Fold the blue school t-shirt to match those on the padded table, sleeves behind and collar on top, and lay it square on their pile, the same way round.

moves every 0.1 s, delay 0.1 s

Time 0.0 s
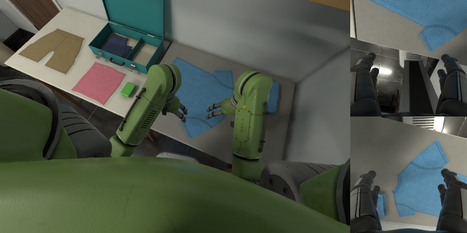C569 R554653305500600500402500520126t518426647i518574647m482574647r482426647e548613232 L491646307500600500598500480126t518574647i518426647m482426647r482574647e446611250

hold
B504500497
B513500490
R500500501 L500500501 B525500481
B536499473
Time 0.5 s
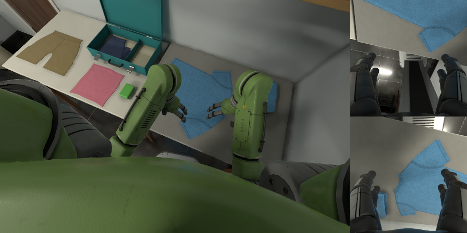C569 R554652306500600501402500520126t518426647i518574647m482574647r482426647e548613234 L491646308500600501598500480126t518574647i518426647m482426647r482574647e447611251

B545498466
B552498461
B555498459
B554498459
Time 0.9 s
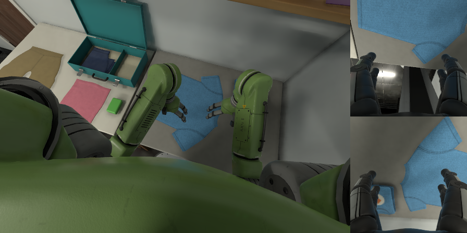C569 R554653306500600500402500520126t518426647i518574647m482574647r482426647e548613230 L491646307500600500598500480126t518574647i518426647m482426647r482574647e446611246

B550498461
B543499466
B535499474
B524499482
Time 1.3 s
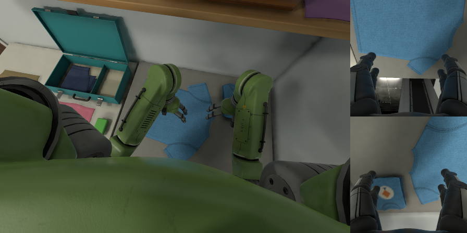C570 R554653305500600500402500520126t518426647i518574647m482574647r482426647e547613229 L490647306500600499598500480126t518574647i518426647m482426647r482574647e445611246

B511500491
hold
hold
hold
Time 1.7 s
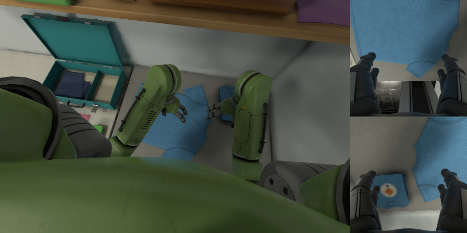C570 R554653305500600500402500520126t518426647i518574647m482574647r482426647e548613230 L490646306500600500598500480126t518574647i518426647m482426647r482574647e446611249

hold
hold
hold
hold
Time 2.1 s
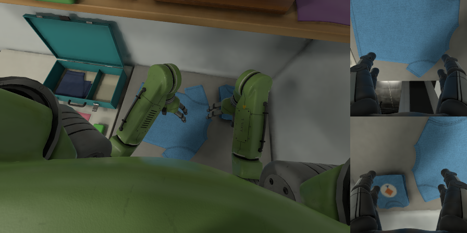C569 R554653306500600500402500520126t518426647i518574647m482574647r482426647e548613232 L491646307500600500598500480126t518574647i518426647m482426647r482574647e446611250

hold
hold
R496500495500497500500t500504500i500496500m500496500r500504500 L498505502500497500500t500495500i500505500m500505500r500495500
R492501492500495500500t500510500i500490500m500490500r500510500 L497510508500495500500t500490500i500510500m500510500r500490500
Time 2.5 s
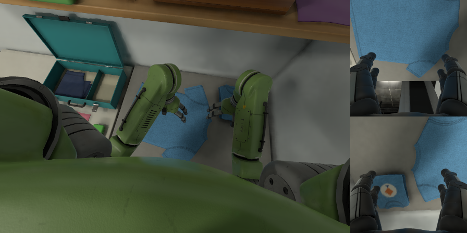C569 R554653306500600500402500520126t518426647i518574647m482574647r482426647e548613232 L491647307500600500598500480126t518574647i518426647m482426647r482574647e446611250

R490503491500493500500t500512500i500489500m500489500r500511500e501507491 L496513511500493500500t500488500i500512500m500512500r500488500e503505502
R489503490500492500500t500510500i500489500m500489500r500511500 L495515511500492500500t500490500i500511500m500511500r500489500
R487503488500491500500t500507500i500489500m500489500r500511500 L494516511501491500500t500493500i500511500m500511500r500489500
R487503487500491500500t500505500i500489500m500489500r500511500 L494515511501491500500t500495500i500511500m500511500r500489500
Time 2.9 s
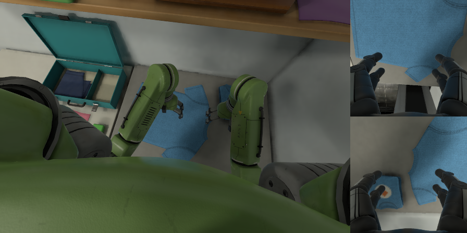C569 R550653301500600500400500509105t518440647i518560647m482560647r482440647e548614228 L489652311500600499600500491104t518560647i518440647m482440647r482560647e448613251

R486505486500491500500t500505500i500489500m500489500r500511500 L492517510501491500500t500495500i500511500m500511500r500489500
R485505486500490500500t500506500i500489500m500489500r500511500 L491518510500490500500t500494500i500511500m500511500r500489500
R484506485499489501500t500507500i500489500m500489500r500511500 L490518510500489500500t500493500i500511500m500511500r500489500
R484506485499488501500t500508500i500489500m500489500r500511500 L490517510501488500500t500492500i500511500m500511500r500489500
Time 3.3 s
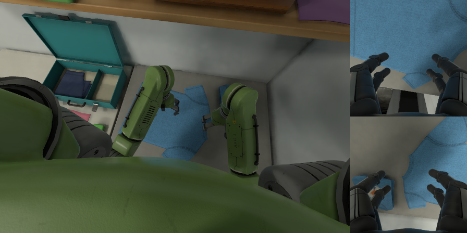C569 R543655296501600501400501494084t518447647i518547647m482547647r482453647e550615223 L485660316500600499600500506084t518553647i518453647m482453647r482547647e449619253

R484506484500488500500t500509500i500489500m500489500r500511500 L488517509501488500500t500491500i500512500m500512500r500488500
R483506484500488500500t500509500i500488500m500488500r500512500 L487517508501488500500t500491500i500512500m500512500r500488500
R483507483500488500500t500509500i500488500m500488500r500512500e505500495 L486517506500488500500t500491500i500512500m500512500r500488500e501518500
R483508483500487501500t500509500i500489500m500489500r500511500 L485517505500487500500t500491500i500506500m500506500r500493500
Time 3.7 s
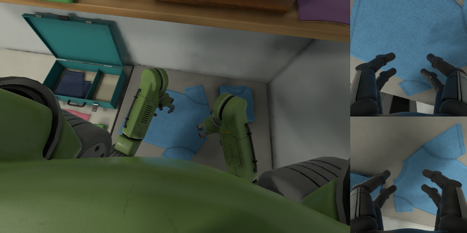C569 R536658289501600501403501476060t518458647i518534647m482534647r482466647e553616217 L480668320500600500597500524059t518542647i518467647m482467647r482533647e450624253

R482509483500487501500t500512500i500494500m500494500r500506500 L483516505501487500500t500488500i500506500m500506500r500494500
R482508483500487500500t500512499i500496499m500496499r500504499 L482515503501487500500t500488500i500504500m500504500r500496500
R482509483499487500500t500503499i500495499m500495499r500505499 L481514501500487501500t500497499i500506499m500506499r500494499
R482510483499486501500t500509497i500484495m500484495r500516495 L480513499500487501500t500490497i500518495m500518495r500483495
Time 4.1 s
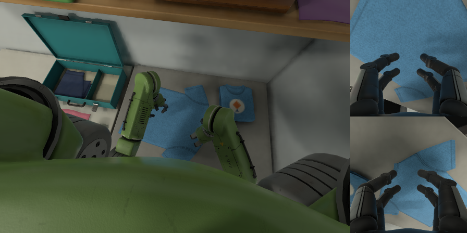C569 R529661282501600501409501458038t518471647i518525647m482525647r482475647e559617214 L473674322501600500591499542039t518529647i518474647m482474647r482526647e450630251

R483510484500486501500t500504500i500500501m500500501r500500501 L479512498500486500500t500498500i500502500m500502500r500498500
R483510484500487501500t500507499i500494498m500494498r500506498 L478511497500486500500t500491498i500508497m500508497r500491497
R483511484500487500500t500500501i500508502m500508502r500492502 L477510495500487501500t500500501i500492502m500492502r500508502
R483511484500487500500 L477509494501487501500
